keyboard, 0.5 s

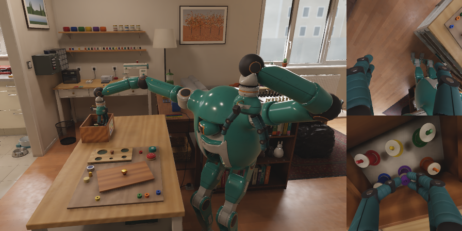R -487 593 1437, 0 100 2, 23 -1 97, 11, tips 0 -14 144, 12 13 145, -12 14 145. L 231 327 679, 0 100 0, -71 0 70, 126, tips 0 75 145, 12 -74 147, -12 -74 147. Base. Camera 662, 0 34 94, 100 1 0

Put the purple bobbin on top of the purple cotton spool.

R> r1 z4 thumb 0 -8 2 index 0 5 1 middle 0 8 2
